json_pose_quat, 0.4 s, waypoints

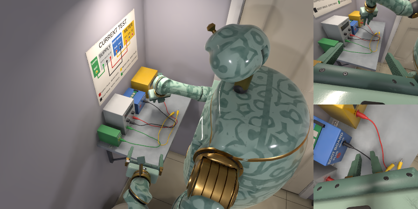R 410 -323 88, 28 -35 -90, -78 -63 0, 23. L 296 69 190, 27 -91 -32, -95 -21 -21, 110. Base. Camera 67 514 993, 26 -64 -72, -93 -38 0
{"right": {"position": [0.410, -0.323, 0.088], "rotation": [0.099, 0.878, -0.420, 0.204], "gripper": 0.023}, "left": {"position": [0.296, 0.069, 0.190], "rotation": [0.293, 0.592, -0.556, 0.506], "gripper": 0.110}, "base": [0.000, 0.000, 0.000]}

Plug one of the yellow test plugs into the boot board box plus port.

{"right": {"position": [0.370, -0.319, 0.087], "rotation": [0.153, 0.739, -0.633, 0.172]}}
